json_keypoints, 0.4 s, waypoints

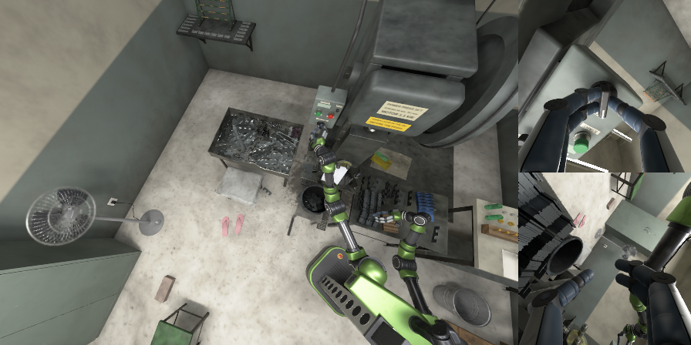R 428 313 862, -75 58 -32, -56 -30 77, 30, tips 0 -24 145, 12 23 147, -12 23 147. L 480 973 1203, 82 57 -1, -46 66 -59, 7, tips 0 11 145, 12 -12 146, -12 -13 146. Base. Camera -165 709 2167, 16 30 -94, 74 -67 -9
{"right": {"points": [518.1, 244.2, 900.1, 441.9, 320.8, 842.4, 414.0, 305.8, 880.8], "thumb": [0.0, -24.0, 145.4], "index": [11.5, 23.0, 146.6], "middle": [-11.5, 22.7, 146.7]}, "left": {"points": [381.3, 904.7, 1204.7, 474.1, 981.4, 1195.2, 486.5, 963.8, 1210.9], "thumb": [0.0, 11.3, 144.9], "index": [11.5, -12.2, 146.0], "middle": [-11.5, -12.7, 145.8]}, "base": [0.0, 0.0, 0.000]}

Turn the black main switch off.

{"right": {"points": [518.1, 244.3, 900.1, 441.9, 320.9, 842.2, 413.9, 305.8, 880.8], "thumb": [0.0, -23.6, 145.6], "index": [11.5, 23.1, 146.5], "middle": [-11.5, 23.2, 146.6]}, "left": {"points": [381.5, 904.7, 1204.5, 475.7, 979.4, 1196.7, 485.0, 966.1, 1208.5], "thumb": [0.0, 5.4, 142.9], "index": [11.5, -7.2, 145.1], "middle": [-11.5, -7.7, 144.8]}, "base": [0.1, -0.2, 0.000]}
